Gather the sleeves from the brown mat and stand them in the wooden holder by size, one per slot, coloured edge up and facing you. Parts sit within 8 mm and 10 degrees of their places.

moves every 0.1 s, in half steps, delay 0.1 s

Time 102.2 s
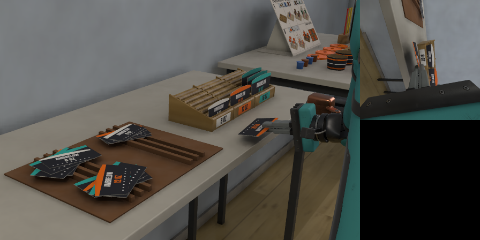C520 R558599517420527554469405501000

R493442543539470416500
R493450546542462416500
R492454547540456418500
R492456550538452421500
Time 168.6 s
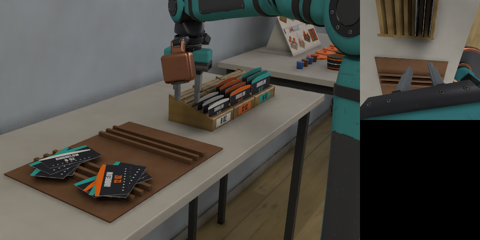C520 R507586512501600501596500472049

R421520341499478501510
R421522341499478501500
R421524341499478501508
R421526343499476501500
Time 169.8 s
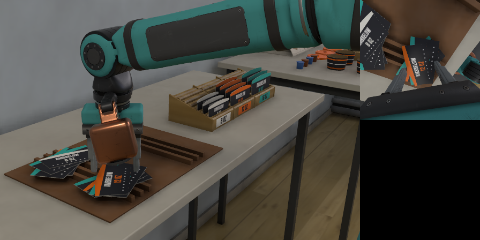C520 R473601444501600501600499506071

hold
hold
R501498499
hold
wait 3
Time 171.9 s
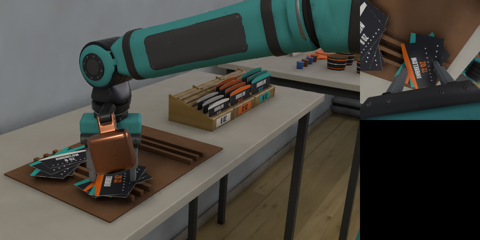C520 R472605444500600500600500506065

hold
hold
hold
R501492499
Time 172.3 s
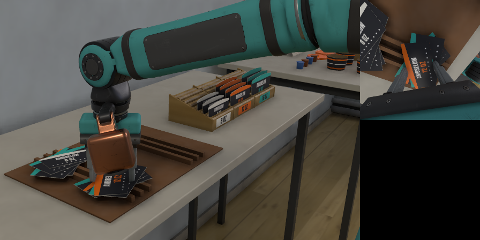C520 R472605444500600500600500506065

R504484501500502500500
R522474515500508500500
R540468531500520500500
R557472547500548500500
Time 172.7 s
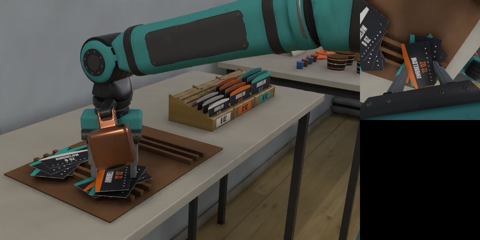C520 R473602445500600500600500503065

R566478555500574500500
R568488557501594499500
R566492555501600499500
R565496554501602499500
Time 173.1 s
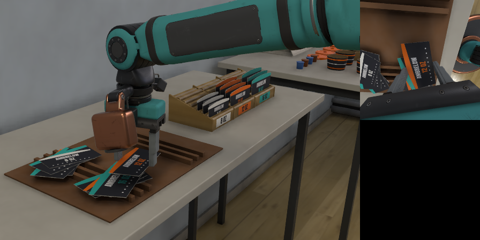C520 R485599455500600500590500456065

R565496554501602499500
R569498555503602500500
R572498558503604500500
R575500560501604501500
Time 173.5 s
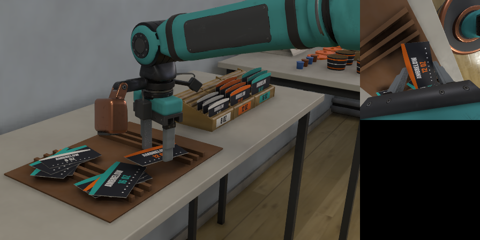C520 R496599464500600500549500413065

R575500563500602500500
R575500563501602499500
R578502563501602499500
R579502565501602499500
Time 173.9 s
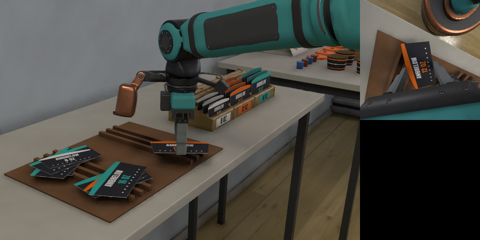C520 R506599474500600499499499400065

R582504564501602499500
R581504566501602499500
R581506563501602499500
R578506563501602499500
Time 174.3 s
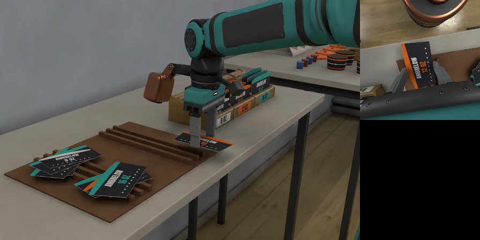C520 R519600485499600499442499418065

R579506562501602499500
R578506560501602499500
R575506558501602499500
R572508555501602499500
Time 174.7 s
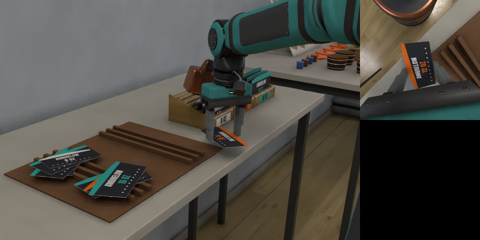C520 R532601495499600499406499465065

R570508554500602497500
R572510552500602497500
R572512555500598497500
R575516555501582499500
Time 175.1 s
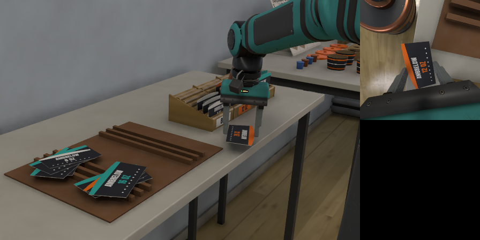C520 R544603504499600499403499524065

R572520552501562499500
R557524541501536499500
R539526528
R520522513
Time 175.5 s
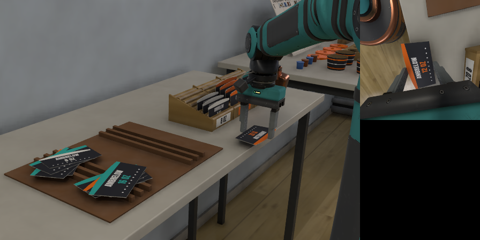C520 R555607513499600500417499556065

R509516505501502499500
hold
R501502499500500500510
hold
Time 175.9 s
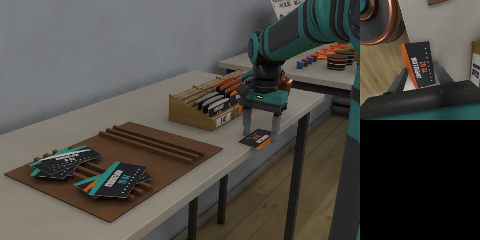C520 R557610514500600500418500557065

hold
hold
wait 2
R500492497506500508500
R501486496512500516500
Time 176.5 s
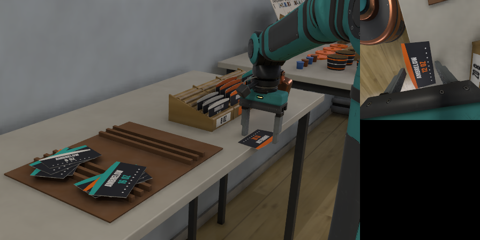C520 R557610514499600500417499556075

R504482496521500527500
R505482494527502536500
R508484494530502541500
R510488493532502545500
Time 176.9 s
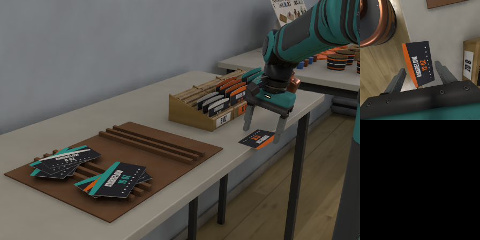C520 R557608514484598511419481555075

R514492491532500545500
R515496489532500545493
R516496488532500545500
R514498488532502545492
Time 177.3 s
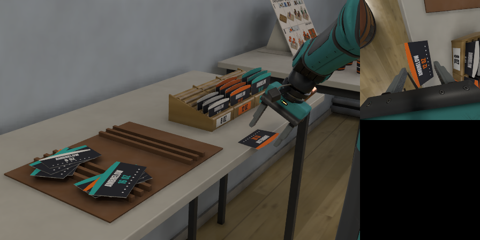C520 R559607512459587528428451549068

R514500488532502545500
R512502490532500545493
R511502491532500545500
R508504494532500545491
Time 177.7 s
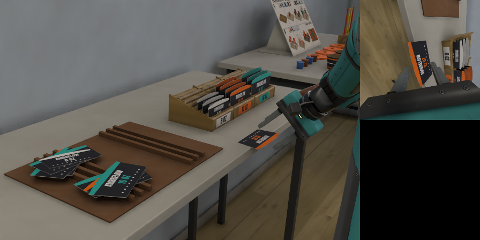C520 R561607511439567542444426538054

R504504496532500545500
R501504499532500545491
R494502503532500545500
R490498507530502544494
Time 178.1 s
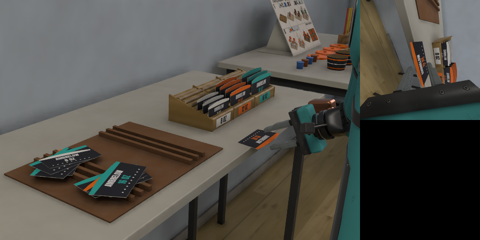C520 R562608510425541551466409523036

R486496509527502538500
R486496509521502530500
R489496506512500519500
R494498503507500510470
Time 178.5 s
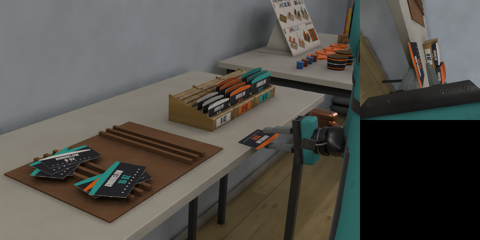C520 R559608512419517557486401510030

hold
R500498497501500501500
hold
hold
hold
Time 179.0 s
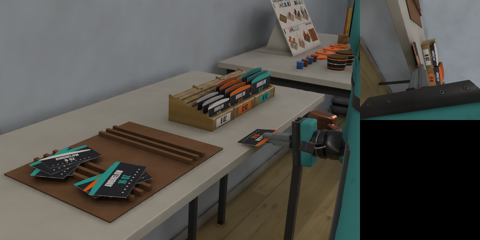C520 R559608512419514557489401508000

R500486497
R500470500500498497500
R496444513505496480500
R491424530511492458500
R486420542523486437500
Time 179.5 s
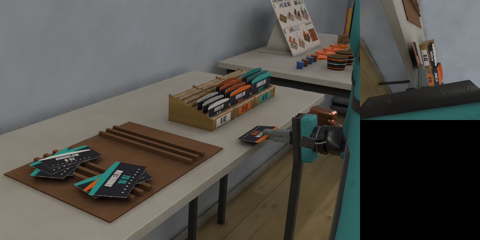C520 R559604513419516556486401507000

R485426546531478422500
R485438549539470416500
R485444552540464415500
R483450555542456416500
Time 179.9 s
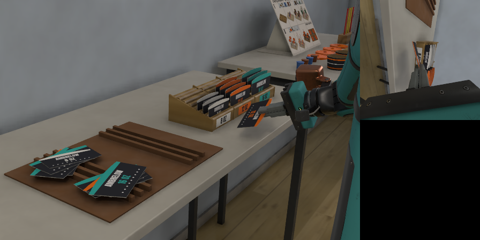C520 R556593521424540551449415489000

R481452556539452419500
R478454559536446422500
R477456563534442425500
R476458565530436429500
